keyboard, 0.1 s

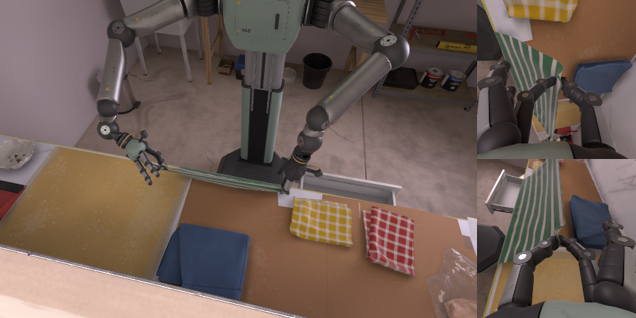R -290 923 673, 80 50 -34, -18 -33 -93, 0, tips 0 -5 144, 23 78 145, 0 7 148, -23 87 141. L 168 918 571, -24 96 -15, -21 -20 -96, 0, tips 0 10 146, 23 -78 145, 0 -6 148, -23 -78 145. Base. Camera 1979, 0 79 61, 100 -1 0

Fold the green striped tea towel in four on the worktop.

R> a2 f8 s10 L> a2 f8 s9
